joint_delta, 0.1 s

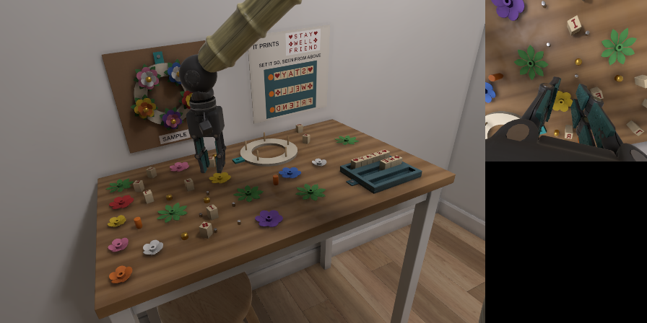R joints 127 -3 35 84 -32 -53 88, 787 107 865, -1 0 -100, 66 75 -1, 31. Torso joints 529. Base. Camera 123 391 1235, 77 -44 -46, -53 -84 -9

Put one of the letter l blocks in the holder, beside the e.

R482436481416558479641500 B500500500
